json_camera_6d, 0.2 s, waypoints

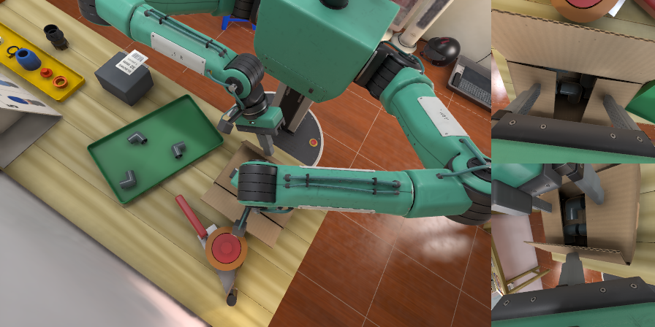R 59 -34 686, 31 71 64, -80 -17 58, 0. L 29 72 684, 4 16 99, -83 -55 12, 110. Base. Camera 767, 12 -36 -92
{"right": {"position": [0.059, -0.034, 0.686], "rotation": [-0.520, 0.686, -0.509, -0.796, -0.172, 0.581], "gripper": 0.000}, "left": {"position": [0.029, 0.072, 0.684], "rotation": [-0.561, 0.820, -0.116, -0.827, -0.549, 0.121], "gripper": 0.110}, "base": [0.000, 0.000, 0.000]}

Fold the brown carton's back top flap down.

{"right": {"position": [0.047, -0.013, 0.699], "rotation": [-0.521, 0.683, -0.512, -0.796, -0.173, 0.580], "gripper": 0.000}, "left": {"position": [0.029, 0.073, 0.685], "rotation": [-0.561, 0.819, -0.116, -0.827, -0.549, 0.121], "gripper": 0.110}, "base": [0.000, 0.000, 0.000]}
